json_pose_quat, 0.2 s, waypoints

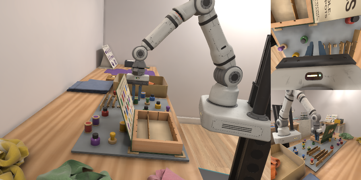R 505 230 91, -2 8 -100, 98 20 0, 17. Camera 286 1101 402, 24 -93 -29, -96 -27 7
{"arm": {"position": [0.505, 0.230, 0.091], "rotation": [0.032, -0.631, -0.775, -0.026], "gripper": 0.017}}

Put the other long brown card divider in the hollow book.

{"arm": {"position": [0.557, 0.209, 0.088], "rotation": [0.025, -0.628, -0.778, -0.020]}}
